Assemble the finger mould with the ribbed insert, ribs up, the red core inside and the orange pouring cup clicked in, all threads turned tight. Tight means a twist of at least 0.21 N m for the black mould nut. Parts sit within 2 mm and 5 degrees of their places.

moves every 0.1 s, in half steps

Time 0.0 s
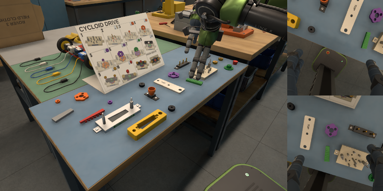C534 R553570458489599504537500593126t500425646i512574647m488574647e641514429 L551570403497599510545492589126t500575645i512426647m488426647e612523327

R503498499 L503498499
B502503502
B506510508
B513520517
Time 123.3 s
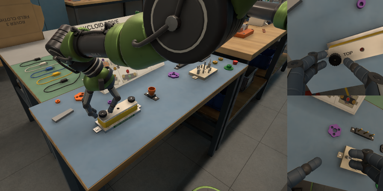C534 R558579443471588536536475590050t500466631i512533632m488533632e617517361 L465594368496600497589505546034t500526646i512475647m488475647e516511312

L502498501500350500500
L502498501502350501500
L502498501502350501500
L501500498502350501500
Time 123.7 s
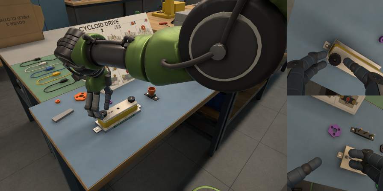C534 R558579443471588537536475590050t500466631i512533632m488533632e617517361 L465594368499600494525506597034t500526646i512475647m488475647e526515304

L501502498502354501500
L500506500501364503500
L500506500503378504500
L501504503503416504500
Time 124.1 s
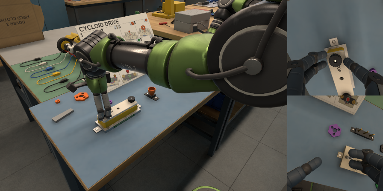C534 R558579443471588537536475590050t500466631i512533632m488533632e617517361 L465595368503600495452506587034t500526646i512475647m488475647e533517299

L501500503504454502500
L502500501502482501500
hold
hold
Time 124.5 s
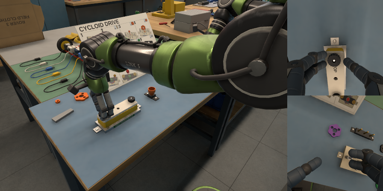C534 R558579443471588536536475590050t500466631i512533632m488533632e617517361 L465595368503600496441504580034t500526646i512475647m488475647e535518299

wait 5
L504498497
hold
hold
hold
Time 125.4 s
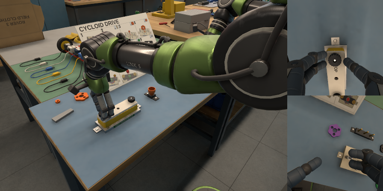C534 R558579443471588536536475590050t500466631i512533632m488533632e617517361 L465595368503600496441504580034t500526646i512475647m488475647e535518298

hold
Lt500495500i500506500m500505500
hold
Lt500495500i500506500m500505500
Lt500495500i500506500m500505500
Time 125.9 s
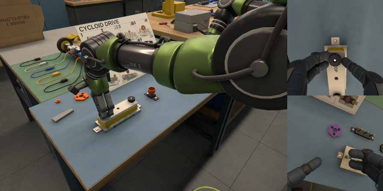C534 R558579443471588536536475590050t500466631i512533632m488533632e617517361 L465595368503600496441504580024t500521646i512481647m488480647e535518298

Lt500499500i500506500m500505500
Li500501500m500505500
Lt500496499i500503499m500502500
Lt500491497i500507497m500504498
Lt500486495i500510496m500508497
Lt500485494i500511496m500509496
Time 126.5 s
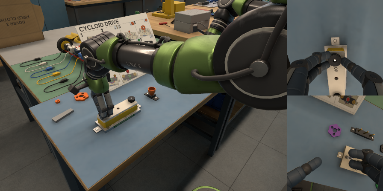C534 R558579443471588536536475590050t500466631i512533632m488533632e617517361 L465595368503600496441505580019t500520645i512483647m488484647e535518298

L501498498500520500500t500486495
L503498499500556500500i500511496
L503498499500592500500
L503498499500622500500
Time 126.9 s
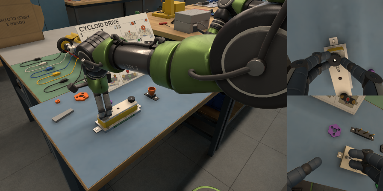C534 R558579443471588536536475590050t500466631i512533632m488533632e617517361 L465595368502600495461505592018t500519645i512483647m488484646e534517299

L503498499501638498500
L503498499503648499500
L503498499503652499500
L504498497503652499500
